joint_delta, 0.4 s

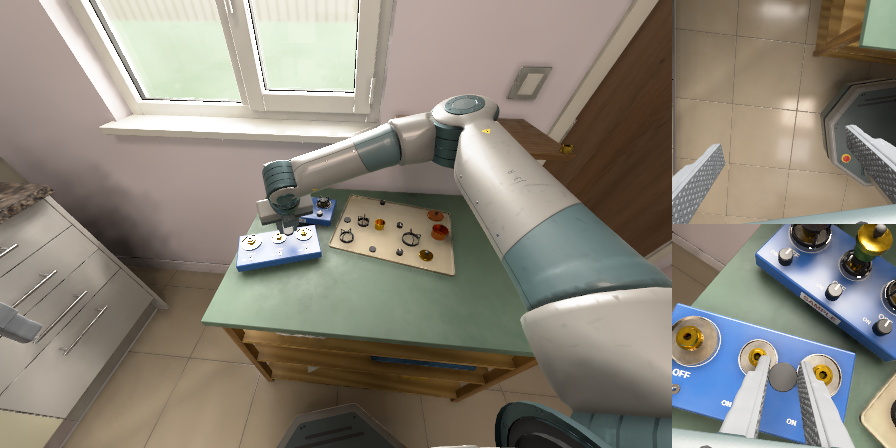R joints 99 12 -106 104 -112 70 88, 640 51 873, 44 9 -89, 19 -98 0, 29. L joints 0 89 31 133 111 -113 47, 331 467 1025, 0 0 -100, 0 -100 0, 128. Torso joints 622. Base. Head -10 43. Camera 136 -11 1352, 71 -12 -69, -17 -99 0

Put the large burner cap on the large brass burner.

R478362520352519509486471 L499497499503497500501500 T503 B500500500
